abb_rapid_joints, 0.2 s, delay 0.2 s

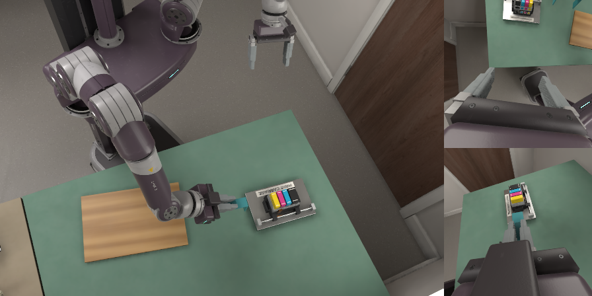R joints 9 37 22 94 -90 -49 36, 557 -95 156, 42 70 -58, 85 -52 0, 13. L joints 30 0 -1 135 36 42 89, 357 256 281, 35 -26 -90, -58 -82 1, 94. Torso joints 752. Base. Camera 690 -420 1234, -22 36 -91, 71 69 10
T_ROB_R: MoveAbsJ [8.8,36.5,21.6,93.5,-90.0,-49.2,35.8], vmax, fine, tool0;
T_ROB_R: g_MoveTo 12.7;
T_ROB_L: MoveAbsJ [29.7,0.0,-1.5,134.7,36.5,41.9,88.7], vmax, fine, tool0;
T_ROB_L: g_MoveTo 94.0;
Set_torso [751.8];
Set_base [0.0,0.0,0.0];

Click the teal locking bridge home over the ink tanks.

T_ROB_R: MoveAbsJ [-1.9,42.7,16.0,84.3,-89.8,-44.1,47.4], vmax, fine, tool0;
T_ROB_R: g_MoveTo 0.0;
T_ROB_L: MoveAbsJ [29.7,0.0,-1.5,134.7,36.5,42.0,88.6], vmax, fine, tool0;
